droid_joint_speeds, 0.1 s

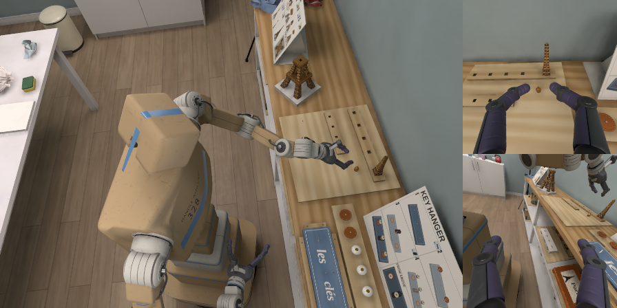R joints 2 44 -23 116 -53 10 107, 269 -95 124, 11 94 -33, 98 -5 19, 126, tips 0 -74 146, 0 74 147. L joints 38 19 -40 87 25 -70 119, 625 294 176, 79 26 -56, 30 -95 -2, 32, tips 0 25 146, 0 -24 146. Torso joints 542. Base. Camera 376 -425 1381, -16 49 -86, 98 15 -9

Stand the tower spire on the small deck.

[0.03, -0.01, -0.01, -0.04, -0.01, 0.01, 0.00, 0.00, 0.000, 0.000, 0.000, 0.000, 0.000, 0.000, 0.01, -0.03, 0.02, -0.05, -0.02, 0.02, 0.00, 0.74, 0.000, 0.000, 0.000, 0.000, 0.000, 0.000, 0.000, 0.105, 0.010, 0.00]
